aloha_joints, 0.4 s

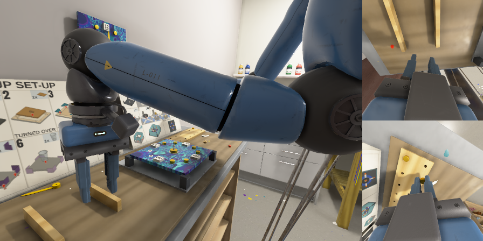R joints 25 22 72 0 -94 31, 525 -422 923, 0 0 -100, -83 -56 0, 13. L joints 15 -3 110 0 -107 -34, 398 303 949, 0 0 -100, -32 -95 0, 34. Torso joints 816. Base. Camera 141 466 1136, 49 -85 -21, -86 -51 5
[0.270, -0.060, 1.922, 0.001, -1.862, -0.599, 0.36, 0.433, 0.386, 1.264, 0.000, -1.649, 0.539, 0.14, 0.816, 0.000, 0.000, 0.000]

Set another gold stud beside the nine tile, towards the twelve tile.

[0.269, -0.060, 1.922, 0.000, -1.862, -0.598, 0.36, 0.235, 0.257, 1.499, 0.002, -1.754, 0.563, 0.00, 0.816, 0.000, 0.000, 0.000]
